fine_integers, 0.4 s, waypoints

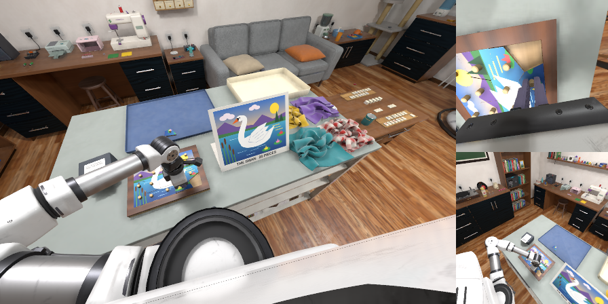R 549 108 37, 0 0 -100, -97 -23 0, 10. Base. Camera 243 -16 613, 59 -13 -80, -21 -98 0
54924,10807,3658,24651,-19473,-36,1033,0,0,0

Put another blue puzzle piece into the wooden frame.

54859,10931,3270,24655,-19468,-31,2433,-5,11,0
